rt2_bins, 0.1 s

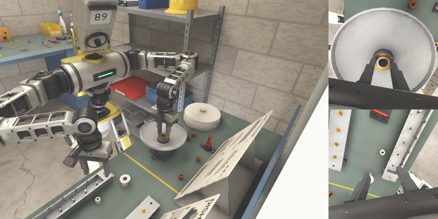R 387 -257 133, 0 0 -100, -82 -57 0, 60. L 403 66 113, 0 -1 -100, 100 1 0, 34. Base. Camera 824 -459 668, -53 65 -54, 76 65 4

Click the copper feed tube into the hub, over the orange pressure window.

0 128 128 128 128 128 128 117 128 128 131 128 128 128 176 128 128 128
